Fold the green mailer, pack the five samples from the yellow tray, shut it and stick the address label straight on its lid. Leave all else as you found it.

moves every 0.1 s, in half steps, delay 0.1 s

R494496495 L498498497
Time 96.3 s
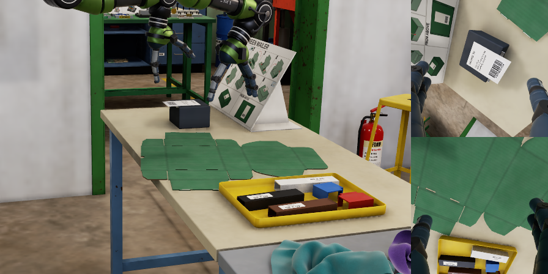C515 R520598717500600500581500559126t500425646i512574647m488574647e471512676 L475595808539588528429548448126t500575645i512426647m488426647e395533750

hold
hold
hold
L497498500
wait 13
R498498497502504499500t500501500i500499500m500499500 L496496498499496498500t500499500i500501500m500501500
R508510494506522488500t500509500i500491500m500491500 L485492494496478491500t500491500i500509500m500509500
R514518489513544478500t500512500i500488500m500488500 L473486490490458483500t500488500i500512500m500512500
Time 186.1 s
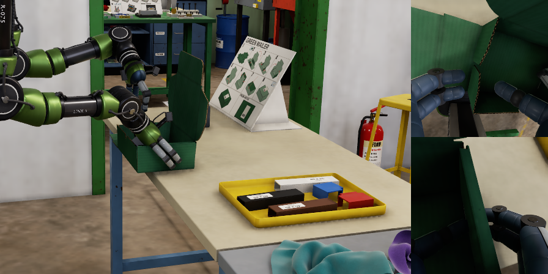C515 R483643693568573495518477404003t500481627i512501631m488501631e383583624 L451622757521596482546474415050t500534635i512467636m488467636e358584737

L429512585510494500500t500526507i500475507m500475507
L431512584510496500500t500526502i500472503m500472502
Rt500510495i500490493m500490493 L429514583510496503500t500519501i500478501m500477501
Rt500512495i500489493m500489493 L431516584510496503500t500511500i500488500m500487500
Rt500508497i500492495m500492495 L432524583508494504500t500505500i500495500m500495500
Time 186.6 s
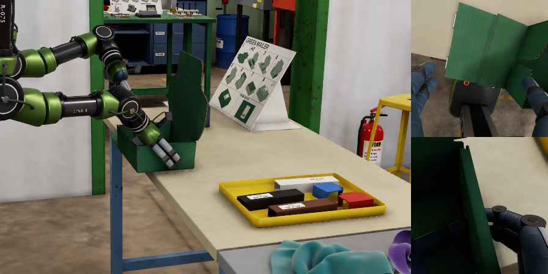C515 R483643693568573494517476404003t500481627i512501631m488501631e383583624 L436625776521597489549479415126t500572646i512429647m488428647e356584736

Rt500509496i500491494m500491494 L437532582508494504500i500498500
Rt500510495i500490493m500490493 L440544580505494506500
Rt500512494i500489492m500489492 L445552576503494508500
L448558571502494506500
L455562564504494505500
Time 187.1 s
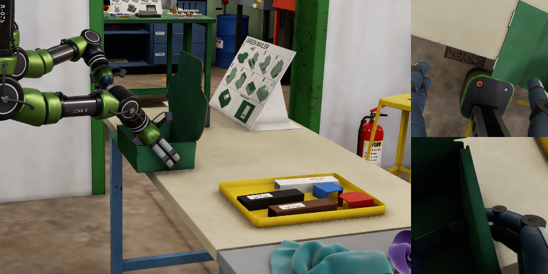C515 R483643693568573494517476404003t500481627i512501631m488501631e383583624 L424632792519598493553484417126t500575646i512426647m488426647e357584738

L467568542
L481572522502496503500
L492576503
L499572496
L501550494
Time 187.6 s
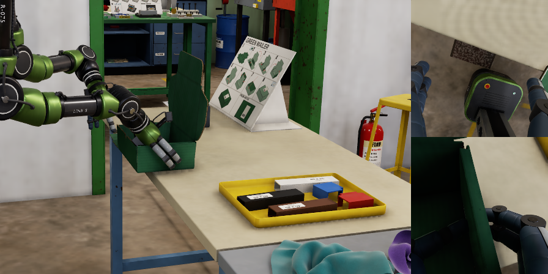C515 R483643693568573494517476404003t500481627i512501631m488501631e383583624 L417648801517598494556485418126t500575646i512426647m488426647e359584743

hold
hold
L499500498
hold
L499500496
L503504488
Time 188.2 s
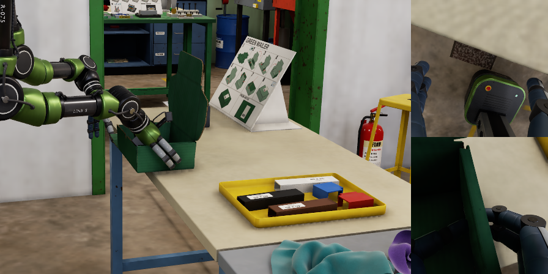C515 R483643693568573494517476404003t500481627i512501631m488501631e383583624 L417654801517598495556486418126t500575646i512426647m488426647e360584743

L508506477
L508496474
L505478476
L504460482
L504446485
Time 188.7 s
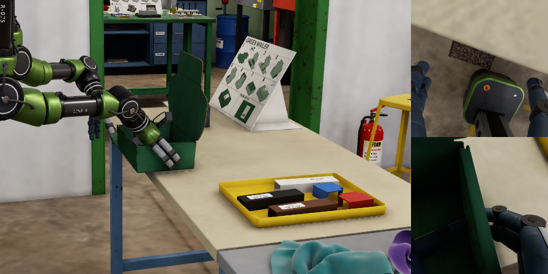C515 R483643693568573494517476404003t500481627i512501631m488501631e383583624 L419654797517598495556486418126t500575646i512426647m488426647e358584740

L505436484t500501499
L507430482500502500500t500502498
L512426476500506500500
L517422470497508500500
L523424460496512498500t500503499
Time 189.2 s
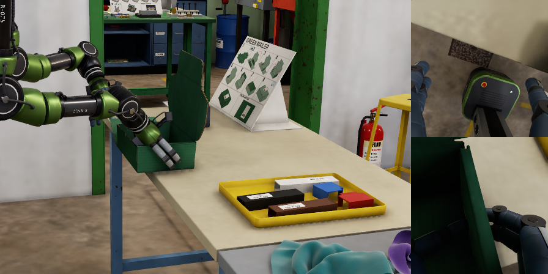C515 R483643693568573494517476404003t500481627i512501631m488501631e383583624 L420640794517598495555486418126t500574646i512426647m488426647e357584737

L525430456493514498500t500503499
L519452466495512496500
L511474482
hold
hold
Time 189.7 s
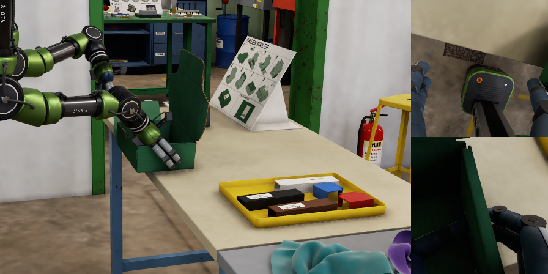C515 R483643693568573494517477404003t500481626i512502631m488501631e383583624 L425627786518598490548483414126t500575645i512426647m488426647e357584737

hold
L515480474496506495500t500496500i500504500m500504500
L533462448493514490500t500488500i500512500m500512500
L550454423489518486500t500488500i500511500
L558460414488520484500t500489499i500510499m500510499
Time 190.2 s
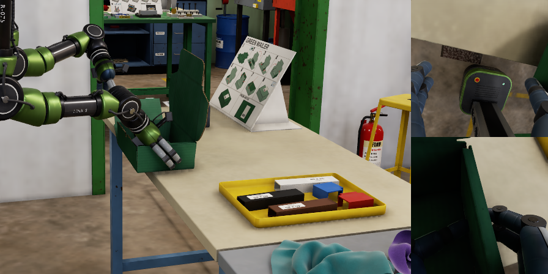C515 R483643693568573494517477404003t500481626i512502631m488501631e383583624 L429623781520597487543479412115t500567646i512435647m488435647e357584737

L567474413490518480500t500489499i500511499m500510499
L573484418492516476500t500489500i500511500m500511500
L570496433494512475500t500488500i500512500m500512500
L563502448494510475500t500487494i500513496m500512497
L556508461495508476500t500488490i500512493m500512494
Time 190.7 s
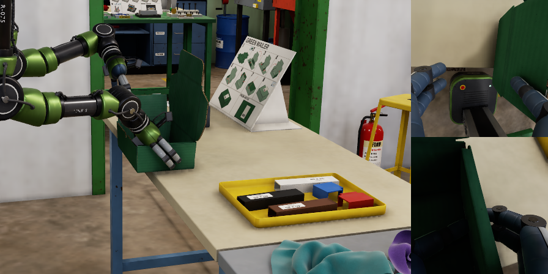C515 R483643693568573494517476404003t500481626i512502631m488501631e383583624 L443619765531592478529469410083t500549646i512449647m488449647e356584736

L552512466495508476500t500491488i500513486m500513486
L550516470496506478500t500496493i500505493m500505493
L548516474496506481500t500497494i500504493m500504493
L542518479498504484500t500499499i500501500m500501500
L536518481499504486500t500496499i500504499m500504499
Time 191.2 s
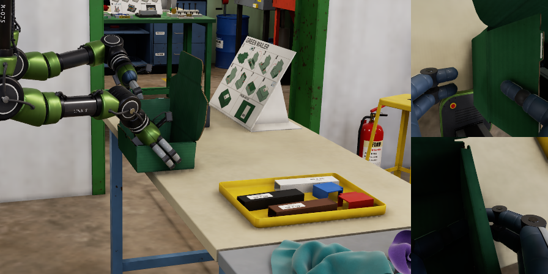C515 R483643693568573494517476404003t500481627i512502631m488501631e383583624 L455622757545585473518462409052t500534632i512466634m488465635e358584737

L527522482502502489500t500501500i500500499m500501498
L521522484504500492500t500503500i500500498
L512522486506496495500t500506501
L505522486510494497500t500506501
L494526482517492500500
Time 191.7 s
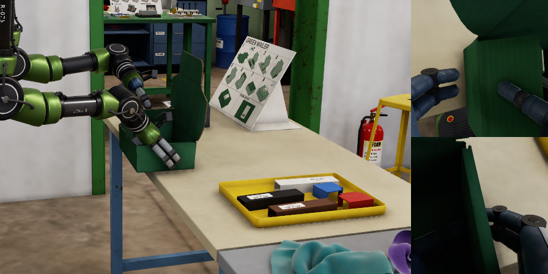C515 R483643693568573494517476404003t500481626i512502631m488501631e383583624 L462626754551582473514461409047t500532630i512467632m488467633e359584738

L488530481526488501500t500505501
L489534478530486500500
L493532480532484499500
L500530483532484496500t500502501
L504528485531484494500t500500501
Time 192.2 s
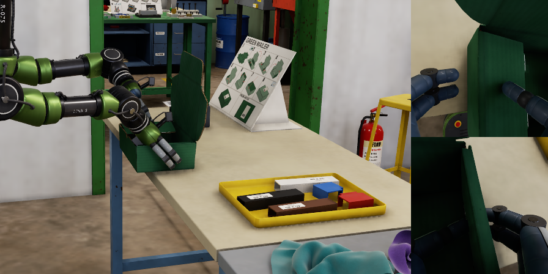C515 R483643693568573494517476404003t500481627i512502631m488501631e383583624 L461633751553585494523479405053t500537631i512467632m488467632e349584733

L506528488528486494500t500499501
L507526490525486494500t500498501
L507524492520490493500t500497501
L504520492515492494500t500497500
L504514495511494494500t500497500
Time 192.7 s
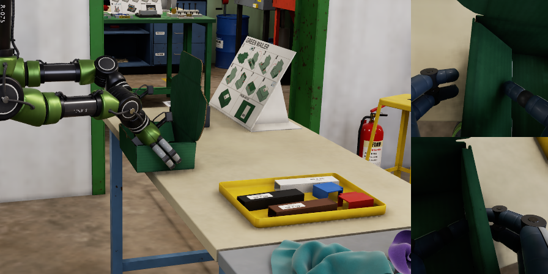C515 R483643693568573494517476404003t500481627i512502631m488501631e383583624 L463638749556582514531495405052t500537632i512467632m488467632e344583732

L504510495509494496500
Lt500498500
L500504500
L498502501502500499500
hold
